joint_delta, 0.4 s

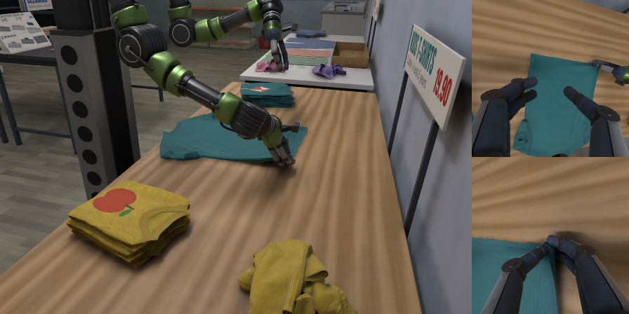R joints 9 17 53 68 -74 47, 618 -152 30, 42 33 -85, 7 -94 -33, 0, tips 0 -5 146, 12 3 147, -12 6 148. L joints 5 3 111 55 -96 92, 533 136 241, 32 -22 -92, -6 -98 21, 41, tips 0 29 145, 12 -28 146, -12 -28 147. Torso joints 757. Base. Camera 727 -1086 504, -25 86 -45, 96 28 0

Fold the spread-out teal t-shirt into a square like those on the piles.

R500501499500500500500t500534476i500473484m500469482 L437401631474487577499t500500500i500500500m500500500 B500500500
